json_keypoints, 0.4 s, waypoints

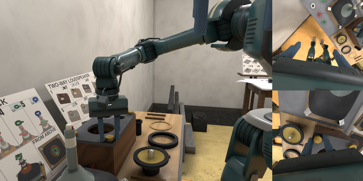R 503 -205 148, 0 1 -100, 99 -15 0, 34. L 401 114 444, 0 0 -100, 0 -100 0, 110. Base. Camera 630 329 417, -36 -90 -23, -93 38 -1
{"right": {"points": [503.7, -205.6, 267.9, 476.5, -200.8, 148.0, 530.1, -208.8, 147.8]}, "left": {"points": [401.4, 113.6, 564.3, 401.5, 48.6, 444.3, 401.3, 178.6, 444.3]}, "base": [0.0, 0.0, 0.000]}

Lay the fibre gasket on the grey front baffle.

{"right": {"points": [489.4, -215.6, 291.6, 465.2, -211.3, 171.7, 512.9, -218.3, 171.5]}, "left": {"points": [401.2, 113.5, 564.4, 401.4, 48.5, 444.4, 401.2, 178.5, 444.4]}, "base": [0.0, 0.1, 0.000]}
